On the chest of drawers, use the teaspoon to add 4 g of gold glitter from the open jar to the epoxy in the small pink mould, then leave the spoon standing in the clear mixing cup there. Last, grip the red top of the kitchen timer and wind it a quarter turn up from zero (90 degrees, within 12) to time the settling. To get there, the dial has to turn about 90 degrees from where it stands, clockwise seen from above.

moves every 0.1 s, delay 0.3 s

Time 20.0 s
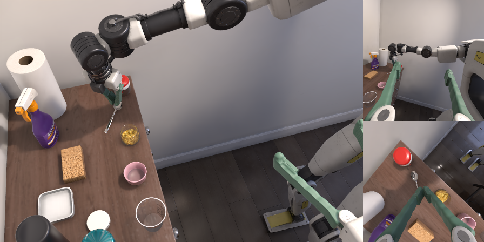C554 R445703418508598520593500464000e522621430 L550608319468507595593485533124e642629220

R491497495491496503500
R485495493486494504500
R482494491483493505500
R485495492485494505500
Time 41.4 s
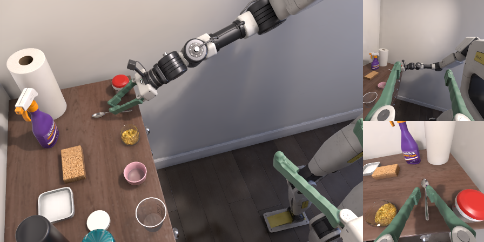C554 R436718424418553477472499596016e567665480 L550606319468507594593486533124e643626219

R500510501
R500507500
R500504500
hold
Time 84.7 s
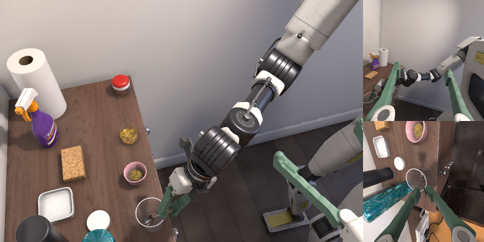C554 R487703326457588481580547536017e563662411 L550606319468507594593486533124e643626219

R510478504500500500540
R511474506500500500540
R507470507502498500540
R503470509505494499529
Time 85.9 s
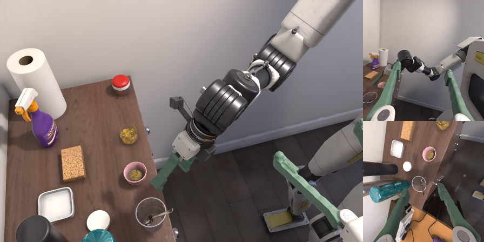C554 R490680340460591489564536568082e559661414 L550606319468507594593486533124e643626219

R483506542513479510500
R482509543511480511500
R480512544509481511500
R479514543508482510500
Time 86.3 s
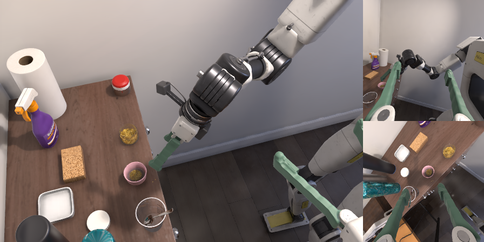C554 R484680358452588496530521593082e559665425 L550606319468507594593486533124e643626219

R479516542506485510500
R479519541504487509500
R479523540503488508500e508495556
R480527536502490507500e506491553
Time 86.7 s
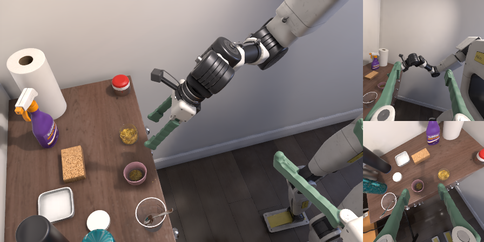C554 R476684375441581493502510599082e562669446 L550606319468507594593486533124e643626219

R483530530501493505500
R487532523501496503500
R492526513500498502500
R497518505
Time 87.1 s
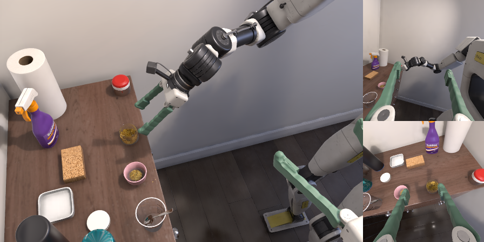C554 R467693393433573486482502598082e565667470 L550606319468507594593486533124e643626219

R499509502
R500503500500500500500
hold
hold
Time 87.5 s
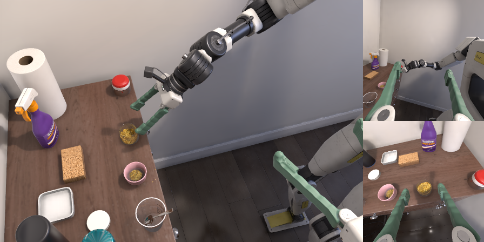C554 R462706402431570483476500597082e565664480 L549606319468507594593486533124e643626219

R495506499
R490513497
R487517496
R487519497
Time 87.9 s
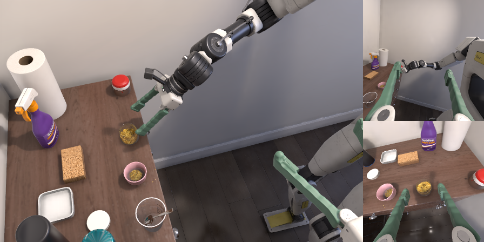C554 R462707402431570483476500597082e565664480 L550606319468507594593486533124e643626219

R487519497
R488519497
R490518497
R492514498e498502491
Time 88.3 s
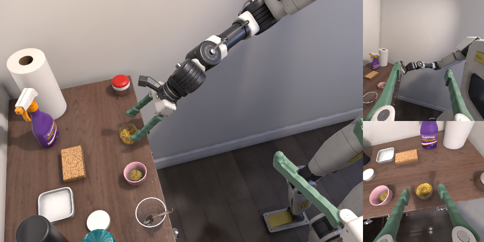C554 R457714400431571483476500597082e562663477 L549606319468507594593486533124e643626219

R496508499
hold
hold
hold
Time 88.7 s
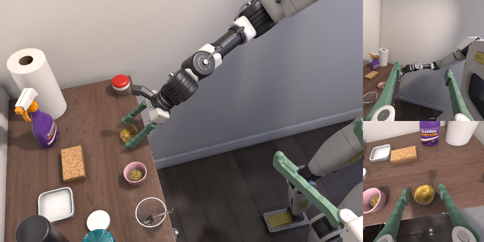C554 R452721399431570483476500597082e559663472 L549606319468507594593486533124e643626219

R500500501500500500473
hold
R500500500
hold
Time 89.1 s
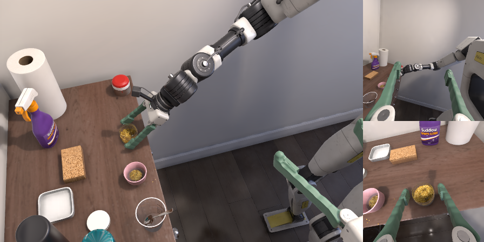C554 R452722399431570483476500597082e559663472 L550606319468507594593486533124e643626219

hold
hold
hold
hold
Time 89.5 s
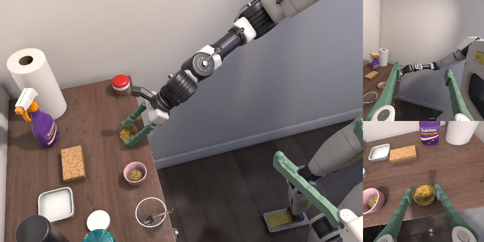C554 R452722399431570483476500597060e559663472 L550606319468507594593486533124e643626219

R499499500
R496493500
R492485501
R482482502
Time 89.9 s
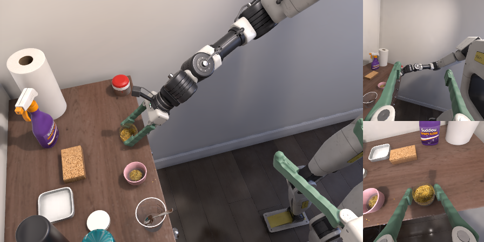C554 R452722399431570483476500597060e559663472 L550606319468507594593486533124e643626219

R472483503
R466488504
R464492504
R465495505
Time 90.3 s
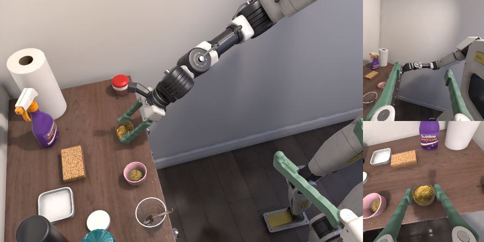C554 R449718400431570483476500597060e557662471 L550606319468507594593486533124e643626219

R465497505e481487480
R465500504e480486477
R465503504
R467506505
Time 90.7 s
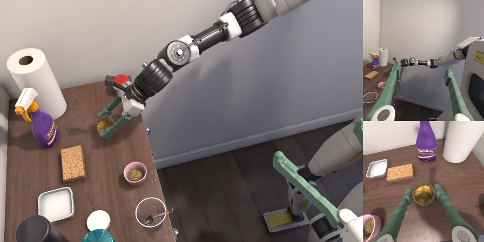C554 R432713402431570483476500597060e547656465 L549606319468507594593486533124e643626219

R470508504
R477510503
R484511502
R488512502
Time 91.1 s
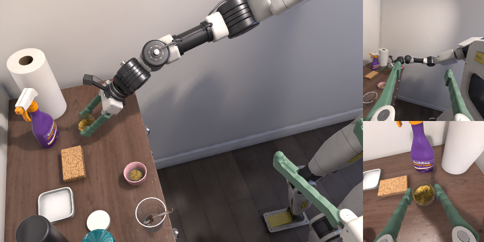C554 R416714403431570483476500597060e538648454 L549606319468507594593486533124e643626219

R492511502
R497509501
R501506500
hold
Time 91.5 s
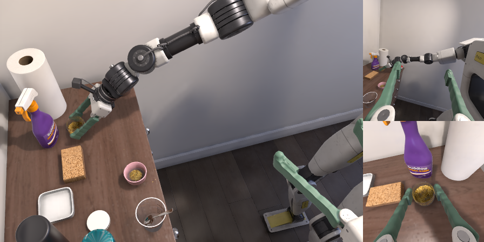C554 R408720404431570483476500597060e530639441 L550606319468507594593486533124e643626219

R500501501e501501498
Re500500497
hold
hold
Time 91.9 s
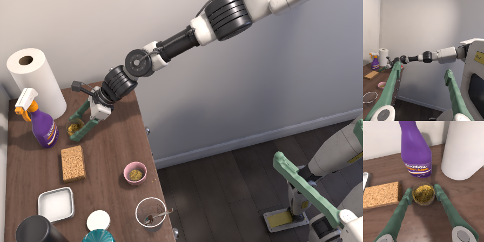C554 R408722404431570483476500597060e528634435 L550606319468507594593486533124e643626219

hold
hold
R500501500500500500522
hold
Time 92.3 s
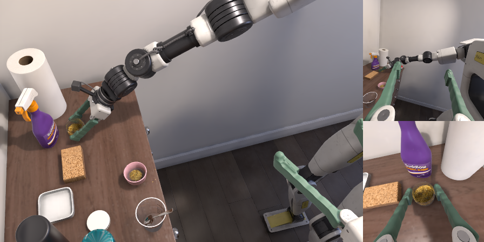C554 R407722405431570483476500597060e528634434 L550606319468507594593486533124e643626219

hold
hold
hold
hold
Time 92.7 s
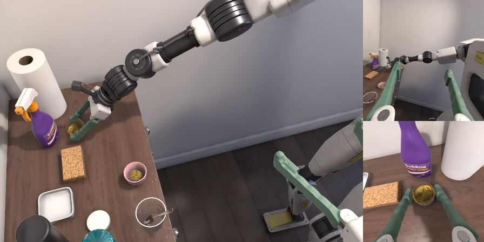C554 R407722405431570483476500597061e528634434 L550606319468507594593486533124e643626219

R500499499
hold
hold
R501495502
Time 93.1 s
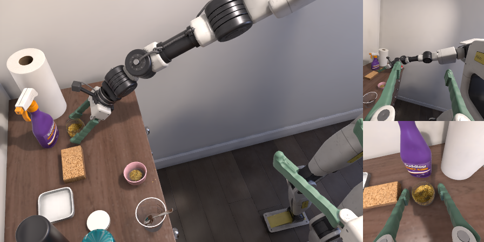C554 R407722405431570483476500597082e528634434 L550606319468507594593486533124e643626219

R504490502
R506489502
R506483501e508512526
R508477502
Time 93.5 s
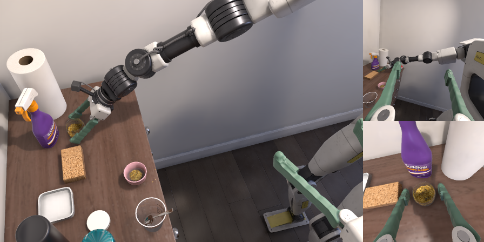C554 R407721404431570483476500597082e530637437 L549606319468507595593486533124e643626219

R510473503500503499500
R510472507501510496500
R509472509501517494500
R510479510500522492500
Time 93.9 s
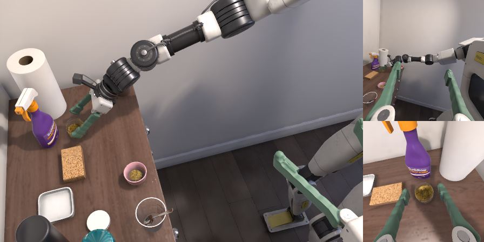C554 R411714405431570483476500597082e534644450 L549606319468507594593486533124e643626219

R512485511499525490500
R512489512499526490500
R512491512499526490500
R512493513498526490500
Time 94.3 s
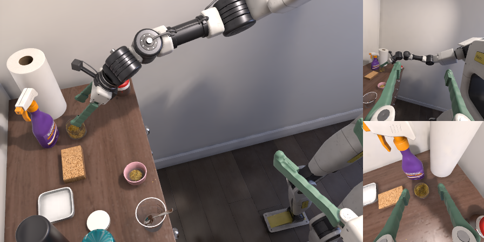C554 R415702409435576499499500600082e535645452 L550606319468507595593486533124e643626219

R513494512497526491500
R513495511496526491500
R512495512495526492500
R512496512494526492500
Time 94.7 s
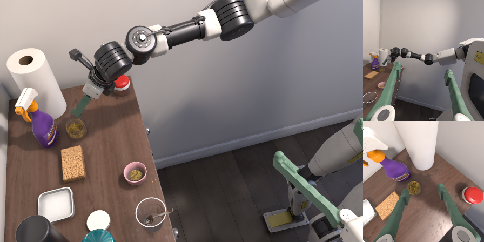C554 R421698415450585519537501593082e532641443 L550606319468507594593486533124e643626219

R513497512494525493500
R512496512494525494500
R511498511493525494500
R510498511492525495500
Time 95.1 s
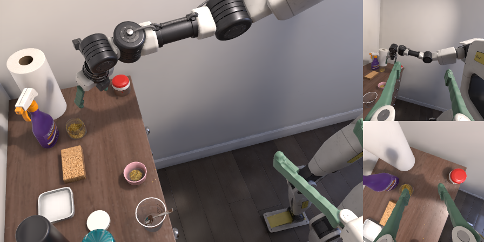C554 R425696420468591527567501575082e528633435 L550606319468507594593486533124e643626219

R511498512491525496500
R511499513491525497500
R509498513492525498500
R508499513491525499500
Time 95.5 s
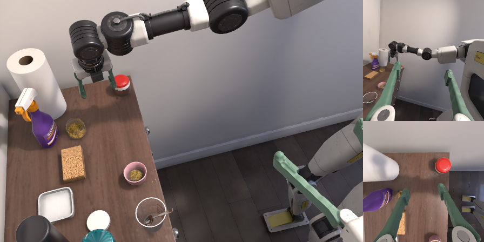C554 R431695425489596524592500539082e524625432 L549606319468507594593486533124e643626219

R508500513491525500500
R509501514491525501500e507516508
R508501513491525502500e508518507
R507501513492525502500
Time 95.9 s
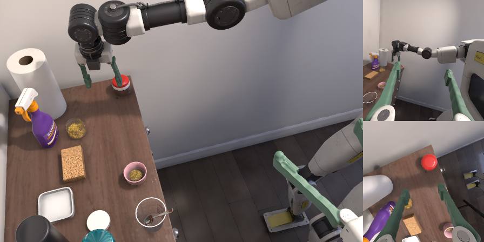C554 R435694430499599514600500506082e524625436 L550606319468507594593486533124e643626219

R506503514492525503500
R505502515492525504500
R505504516493525505500
R504504517494525506500
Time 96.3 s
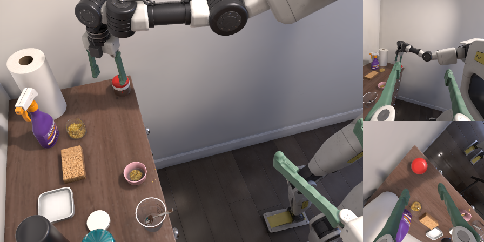C554 R439695437499600498593500463082e527633439 L550606319468507594593486533124e643626219

R503506517494524506500
R502508516495522506500
R501510514496519505500
R500511509498513504500
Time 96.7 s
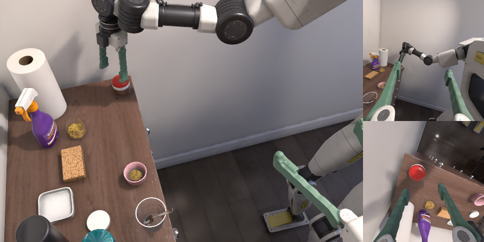C554 R440696443489599489575501434082e534644442 L549606319468507594593486533124e643626219

R500509505499507502500
hold
hold
R500500500
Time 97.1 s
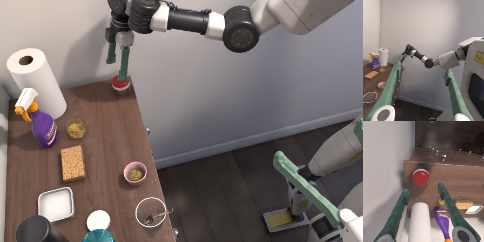C554 R441700450476596487549500413082e539650441 L550606319468507594593486533124e643626219

hold
R500503501
R500512501
R500520501
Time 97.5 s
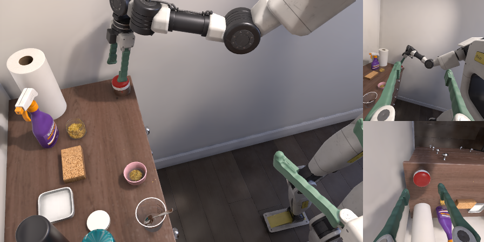C554 R441701451475596487547500412082e540651441 L550606319468507594593486533124e643626219

R500523501
R500522501
R500519501
R500514500
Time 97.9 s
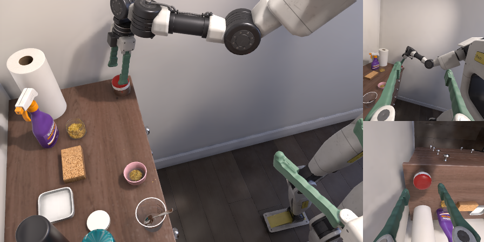C554 R441705451476596487547500412082e540651440 L550606319468507594593486533124e643626219

R501507499
R500502500
hold
hold
